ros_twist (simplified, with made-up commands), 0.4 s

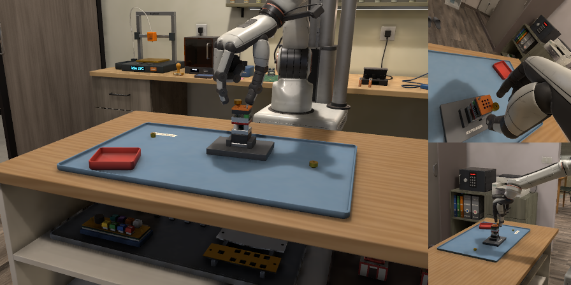R 651 13 136, 8 -7 -99, 78 -62 10, 26, tips 22 33 176, 22 100 178, 9 62 105, -14 57 94, -30 55 85. Base. Camera 1500 342 312, -87 -40 -30, -42 91 1

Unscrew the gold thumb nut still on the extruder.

twist: {linear: {x: 0.000, y: 0.000, z: 0.000}, angular: {x: 0.00, y: 0.00, z: 0.00}}
gripper: {position: 0.016}
thumb: {thumb_x: -0.002, thumb_y: 0.012, thumb_z: 0.000}
index: {index_x: -0.002, index_y: -0.015, index_z: 0.000}
middle: {middle_x: 0.000, middle_y: 0.000, middle_z: 0.000}
ring: {ring_x: 0.000, ring_y: 0.000, ring_z: 0.000}
little: {little_x: 0.000, little_y: 0.000, little_z: 0.000}
cmd_vel: {linear: {x: 0.000, y: 0.000}, angular: {z: 0.000}}
